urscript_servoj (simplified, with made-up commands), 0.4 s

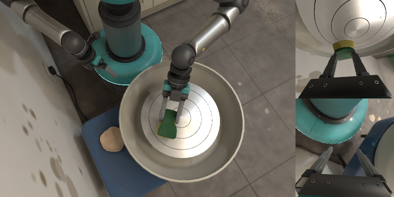R joints 19 39 -72 118 41 -70 84, 187 -14 39, -8 34 -94, 26 92 31, 80. L joints -29 44 3 134 16 -64 39, 337 292 157, 63 8 -77, -12 99 0, 40. Torso joints 8. Camera 525 263 903, -30 -8 -95, -29 96 1
right: servoj([0.3323, 0.6759, -1.2535, 2.0656, 0.7076, -1.2169, 1.4669])
right: rq_move(0)
left: servoj([-0.4985, 0.7735, 0.0443, 2.3376, 0.2788, -1.1212, 0.6722])
left: rq_move(127)
set_torso([0.008])

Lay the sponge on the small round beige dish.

right: servoj([0.3322, 0.6762, -1.2533, 2.0650, 0.7085, -1.2159, 1.4661])
left: servoj([-0.0605, 0.4337, -0.3437, 2.3034, -0.1172, -1.6039, 0.8169])
left: rq_move(134)
